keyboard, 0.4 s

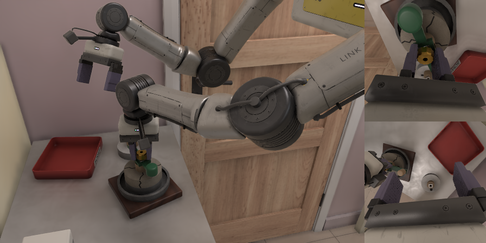R -230 327 762, -26 88 -39, -83 0 55, 94. L -107 476 650, 0 100 1, -100 0 -5, 28. Base. Camera 611, 0 51 86, 100 0 0

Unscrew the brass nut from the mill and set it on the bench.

L> d1 f3 q10 x6
